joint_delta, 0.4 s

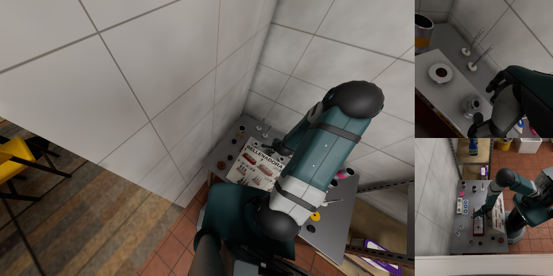R joints 17 44 131 -29 0, 473 -112 131, -6 2 -100, 95 -29 -6, 30, tips 16 16 107, 16 78 108, 6 43 74. Torso joints 755. Base. Camera 5 189 931, 49 12 -86, 24 -97 0

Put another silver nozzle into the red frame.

R589535395561501499t499500501i499500500m500500499 B500500500
